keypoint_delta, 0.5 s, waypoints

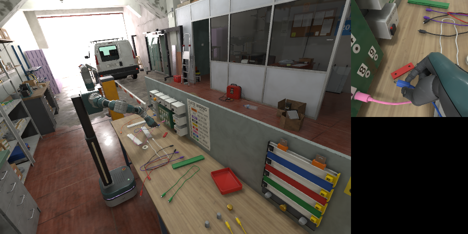R -272 800 1506, 46 80 38, 42 18 -89, 3, tips 15 34 124, 16 58 125, 7 45 63, -10 43 56, -22 42 51. Base. Camera 1763, -5 44 90, 99 11 0

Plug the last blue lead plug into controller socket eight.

R506500487494500506493499516t501509497i501491497m500500500r499500500l500500500 B500500500
